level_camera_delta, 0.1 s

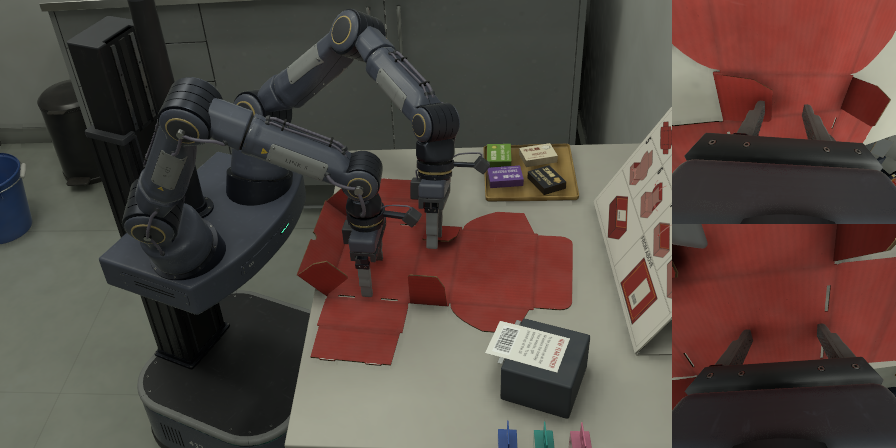R -40 1050 1199, 0 100 0, -22 0 -97, 94. L 84 1024 1259, -7 94 -32, -21 -33 -92, 54. Base. Camera 1885, -6 61 79, 99 10 0

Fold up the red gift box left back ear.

R498514500500499501501 L510480527507500498498 B500500500
